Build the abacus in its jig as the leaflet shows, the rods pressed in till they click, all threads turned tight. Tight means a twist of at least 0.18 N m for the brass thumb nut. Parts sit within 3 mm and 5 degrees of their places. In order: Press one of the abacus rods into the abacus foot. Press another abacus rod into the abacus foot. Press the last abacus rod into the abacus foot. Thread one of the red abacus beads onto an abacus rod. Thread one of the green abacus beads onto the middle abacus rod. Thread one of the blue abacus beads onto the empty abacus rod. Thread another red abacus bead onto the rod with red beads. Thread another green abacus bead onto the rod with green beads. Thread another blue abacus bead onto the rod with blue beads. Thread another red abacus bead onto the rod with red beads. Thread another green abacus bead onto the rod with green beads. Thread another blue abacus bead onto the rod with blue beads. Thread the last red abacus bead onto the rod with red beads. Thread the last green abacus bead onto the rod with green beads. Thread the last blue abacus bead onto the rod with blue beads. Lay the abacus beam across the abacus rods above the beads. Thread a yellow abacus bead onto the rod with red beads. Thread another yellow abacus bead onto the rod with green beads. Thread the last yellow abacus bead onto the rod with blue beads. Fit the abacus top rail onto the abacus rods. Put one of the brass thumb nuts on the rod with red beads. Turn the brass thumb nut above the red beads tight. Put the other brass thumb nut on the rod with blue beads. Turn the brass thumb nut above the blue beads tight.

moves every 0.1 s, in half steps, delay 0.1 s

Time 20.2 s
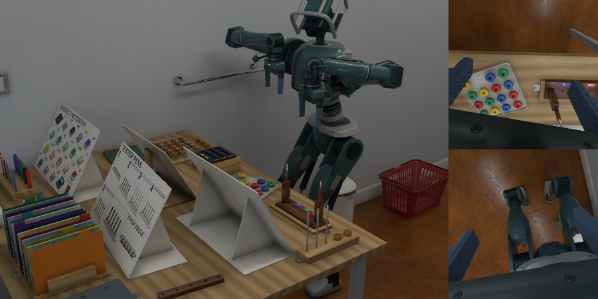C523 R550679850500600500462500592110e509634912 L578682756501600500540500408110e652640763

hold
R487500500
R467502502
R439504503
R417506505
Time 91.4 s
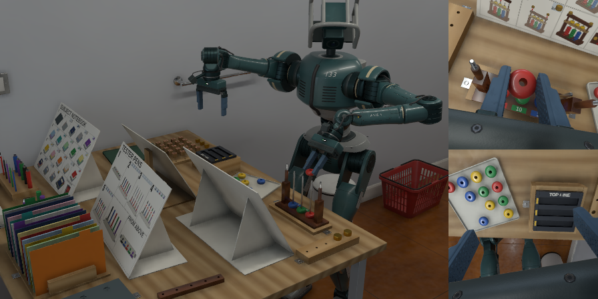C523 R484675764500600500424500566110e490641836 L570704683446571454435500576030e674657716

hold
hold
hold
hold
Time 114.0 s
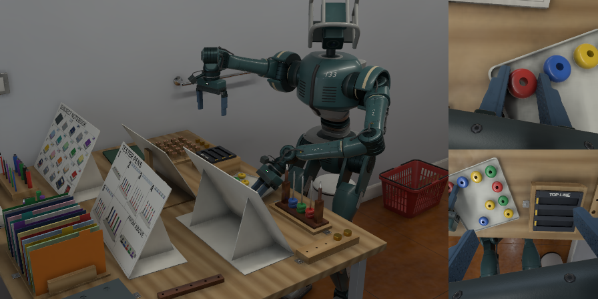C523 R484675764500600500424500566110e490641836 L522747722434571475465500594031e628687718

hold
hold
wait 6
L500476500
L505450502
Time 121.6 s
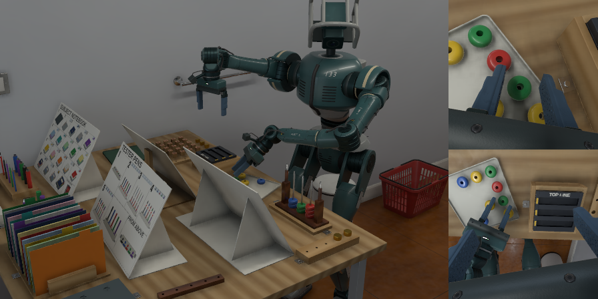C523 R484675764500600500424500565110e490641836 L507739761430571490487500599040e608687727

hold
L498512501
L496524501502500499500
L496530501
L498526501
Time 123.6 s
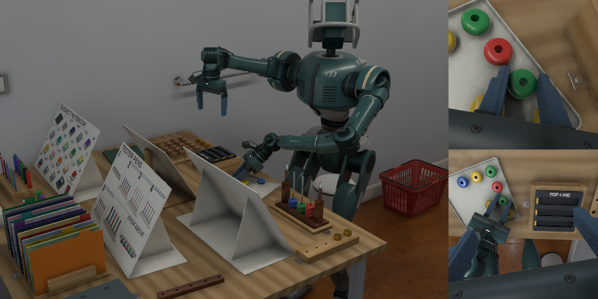C523 R484675764500600500424500566110e490641836 L506747761430571491487500599032e608691729

L511428472500496500500
L523422447500492500500
L534426424500488500500
L538430412500486500500
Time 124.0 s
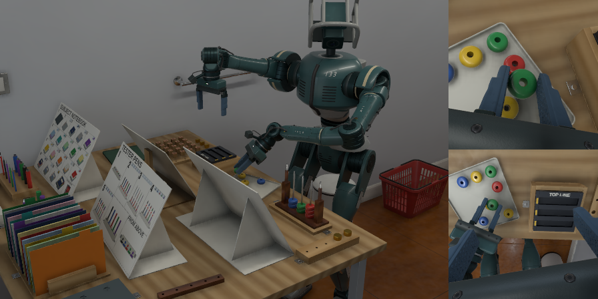C523 R484675764500600500424500565110e490641836 L510730751430571487481499598032e614681722

L541438408500486500500
L541440408500486500500
L545444407499486498500
L548448404499484498500
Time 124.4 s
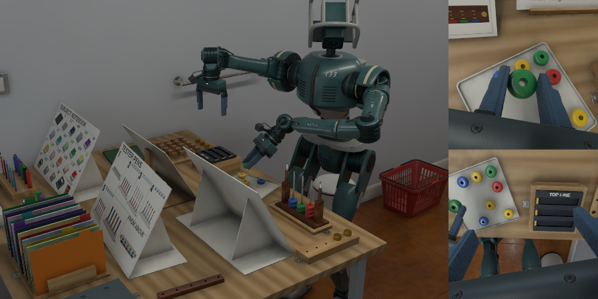C523 R484675764500600500424500565110e490641836 L518719734432571481473499596032e623675716

L552454404500484500500
L557458407500484500500
L565462410500484500500
L574466411500484500500
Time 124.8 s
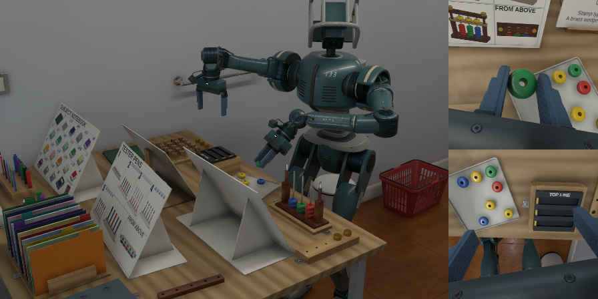C523 R484675764500600500424500565110e490641836 L529709714435571474462499592032e637668712

L586476420500482500500
L591482428500482500500
L598490437500482500500
L597496445499484498500
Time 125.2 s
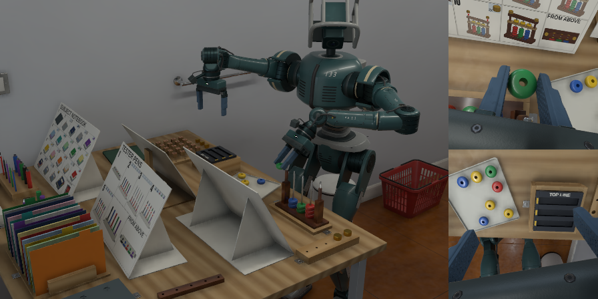C523 R484675764500600500424500565110e490641836 L550704697439571465449499586032e659665712

L584500457499488498500
L563498469500490500500
L534498483
hold
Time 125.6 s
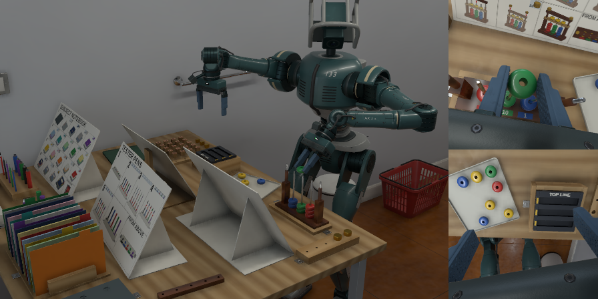C523 R484675764500600500424500565110e490641836 L563704690442571460443499582032e670664714

hold
hold
L499510498
L499518498
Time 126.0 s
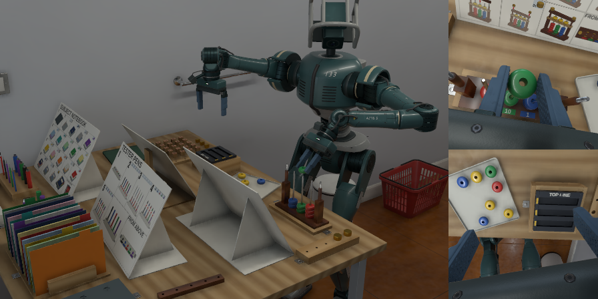C523 R484675764500600500424500566110e490641836 L564704690442571460443500582032e671664715

L498522501
L498522501
L500524500
L500526500
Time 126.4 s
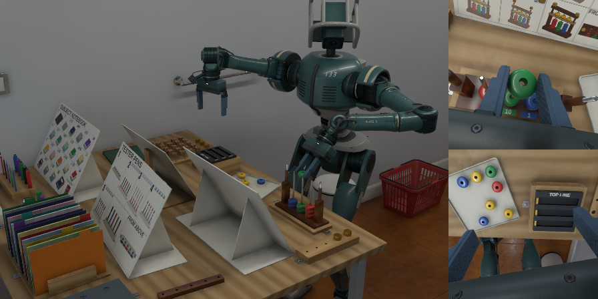C523 R484675764500600500424500565110e490641836 L564708690442571460443500582032e671665715

L500540500
L500554500
L499566498
L497570499
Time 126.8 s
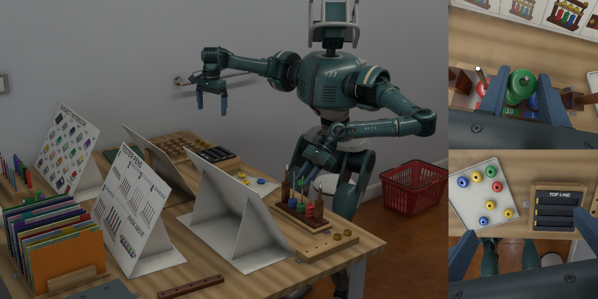C523 R484675764500600500424500565110e490641836 L564719690442571461444500583032e670670715

L499568498
L500562500
L500550500
L499538498500500500510
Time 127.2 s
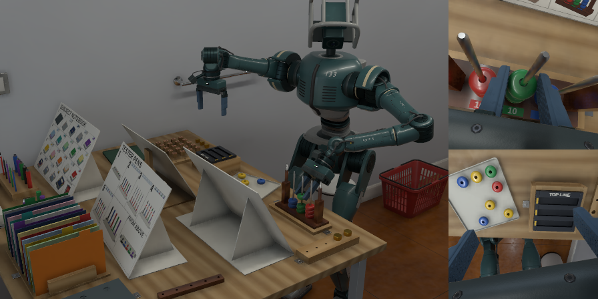C523 R484675764500600500424500565110e490641836 L564731690442571460444500583032e669674715

L499520498500500500503
L500506500
L502502499
hold
